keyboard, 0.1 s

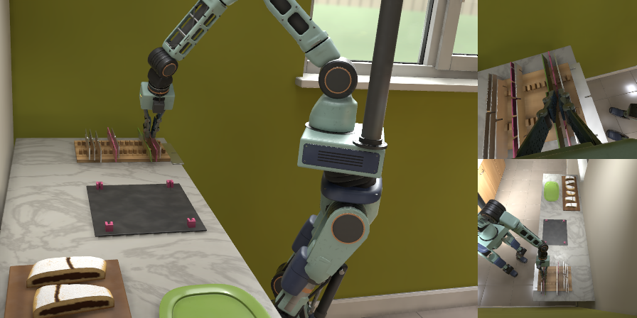R -240 494 1817, -16 86 49, 95 1 30, 7. Camera 567, 2 30 95, 100 -8 0

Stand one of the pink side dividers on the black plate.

> a1 f1 z2
